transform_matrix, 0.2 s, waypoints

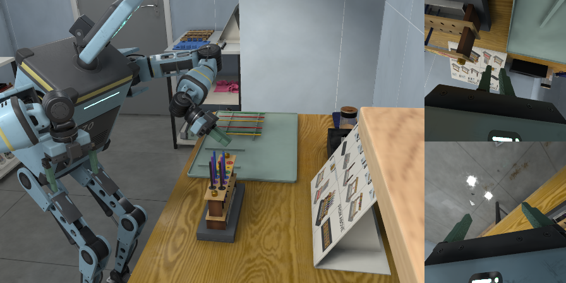R 379 -329 233, 0 0 -100, 25 97 0, 110. L 571 166 159, 83 7 -55, -12 99 -6, 18. Base. Camera 1217 -954 804, -48 76 -45, 86 51 -5
right matrix: -0.968 0.252 0.004 0.379 0.252 0.968 0.002 -0.329 -0.003 0.003 -1.000 0.233; gripper: 0.110
left matrix: -0.542 -0.124 0.831 0.571 -0.120 0.990 0.069 0.166 -0.832 -0.062 -0.551 0.159; gripper: 0.018
base: 0.000 0.000 0.000

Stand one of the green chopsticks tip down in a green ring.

right matrix: -0.968 0.252 0.003 0.379 0.252 0.968 0.001 -0.329 -0.003 0.002 -1.000 0.233
left matrix: -0.657 -0.168 0.735 0.561 -0.158 0.984 0.083 0.218 -0.737 -0.062 -0.673 0.146
